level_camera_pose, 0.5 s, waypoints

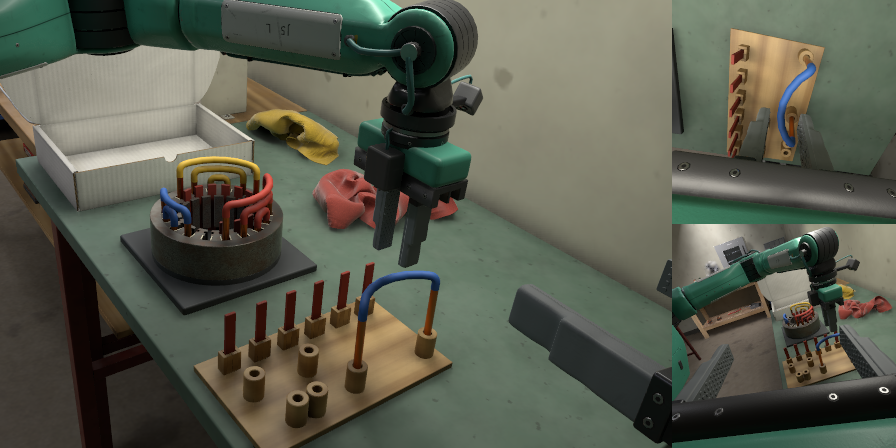R 160 180 271, -51 7 86, 86 12 50, 110. L 94 341 580, -1 100 -1, 62 -1 -78, 29. Camera 496, 4 48 87, 100 -9 0
R540545318449507586586512550110 L523585395499600499562499422029

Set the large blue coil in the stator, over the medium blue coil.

L523594395
